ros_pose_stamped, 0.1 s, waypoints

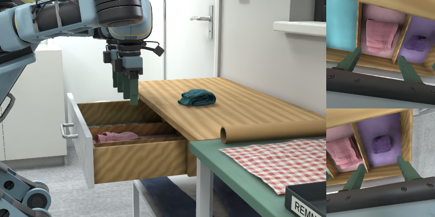R 409 -174 824, 1 0 -100, 5 -100 0, 73. L 406 7 827, 0 -1 -100, -1 -100 1, 84. Base. Camera 166 -1428 1085, 25 94 -22, 97 -26 0
right_pose: {position: {x: 0.4089, y: -0.1740, z: 0.8241}, orientation: {x: -1.000, y: -0.025, z: -0.003, w: 0.002}}
right_gripper: {position: 0.0732}
left_pose: {position: {x: 0.4055, y: 0.0067, z: 0.8266}, orientation: {x: 1.000, y: -0.005, z: 0.001, w: 0.003}}
left_gripper: {position: 0.0843}
base: {forward: 0.0000, left: 0.0000, turn_left: 0.000}

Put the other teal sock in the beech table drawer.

right_pose: {position: {x: 0.4334, y: -0.1599, z: 0.8641}, orientation: {x: -0.984, y: -0.180, z: 0.002, w: 0.001}}
right_gripper: {position: 0.0843}
left_pose: {position: {x: 0.4090, y: 0.0576, z: 0.8666}, orientation: {x: 1.000, y: -0.002, z: -0.001, w: 0.000}}
base: {forward: -0.0003, left: -0.0001, turn_left: 0.001}
